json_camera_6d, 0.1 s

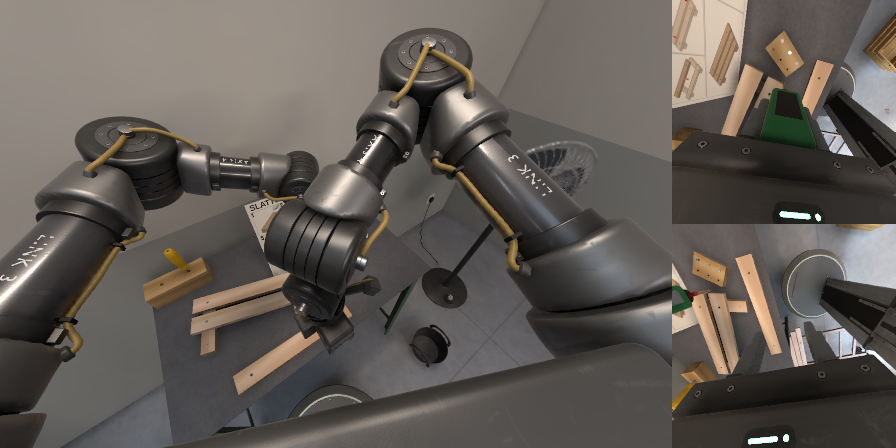R -21 210 444, 0 67 75, 55 62 -56, 54. L -68 104 633, 0 67 74, 57 61 -55, 42. Base. Camera 770, 0 -67 -75
{"right": {"position": [-0.021, 0.210, 0.444], "rotation": [0.832, -0.417, 0.367, 0.555, 0.619, -0.556], "gripper": 0.054}, "left": {"position": [-0.068, 0.104, 0.633], "rotation": [0.823, -0.420, 0.383, 0.568, 0.610, -0.552], "gripper": 0.042}, "base": [0.000, 0.000, 0.000]}

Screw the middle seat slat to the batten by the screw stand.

{"right": {"position": [-0.021, 0.211, 0.444], "rotation": [0.832, -0.417, 0.367, 0.555, 0.619, -0.556], "gripper": 0.054}, "left": {"position": [-0.026, 0.104, 0.641], "rotation": [0.823, -0.422, 0.380, 0.568, 0.613, -0.550], "gripper": 0.032}, "base": [0.000, 0.000, 0.000]}
